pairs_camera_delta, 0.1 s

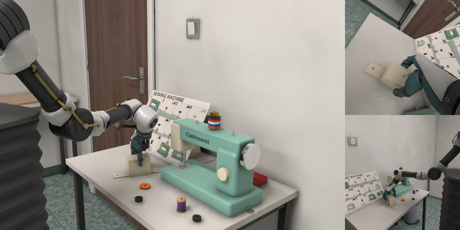R -139 177 1331, 0 97 24, -31 -23 92, 73, tips 15 3 124, 23 90 125, 6 91 126, -10 41 61, -21 39 56. Base. Camera 559, 1 -97 -24

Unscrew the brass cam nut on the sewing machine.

position x=+0 y=+0 z=+0 thumb thumb_x=+0 thumb_y=+0 thumb_z=+0 index index_x=+0 index_y=+0 index_z=+0 middle middle_x=+0 middle_y=+0 middle_z=+0 ring ring_x=+0 ring_y=+1 ring_z=+3 little little_x=+0 little_y=+0 little_z=+2 | base forward=+0 left=+0 turn_left=+0.0
